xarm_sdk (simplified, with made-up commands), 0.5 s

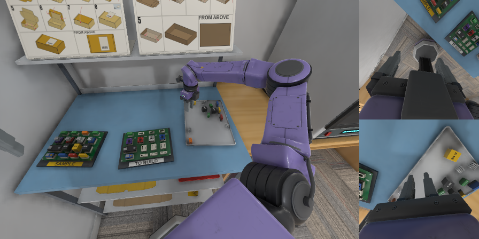R 529 -401 68, 0 1 -100, 26 -97 -1, 26. L 441 210 309, 0 0 -100, 0 -100 0, 94. Base. Head -35 48. Camera 115 -46 571, 55 -39 -74, -58 -82 0
right.set_servo_cartesian([529.5, -400.7, 67.8, -179.6, 0.0, 14.8])
right.set_gripper_position(233)
left.set_servo_cartesian([441.4, 209.9, 309.0, 179.9, 0.0, 0.0])
left.set_gripper_position(850)
base.move(0.0, 0.0, 0.0)
head.move(-35.3, 47.8)

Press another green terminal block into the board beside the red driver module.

right.set_servo_cartesian([506.9, -536.5, 61.6, -182.2, -5.3, -7.1])
left.set_servo_cartesian([441.4, 209.8, 309.1, 180.0, -0.1, 0.0])
base.move(0.0, 0.1, 0.0)
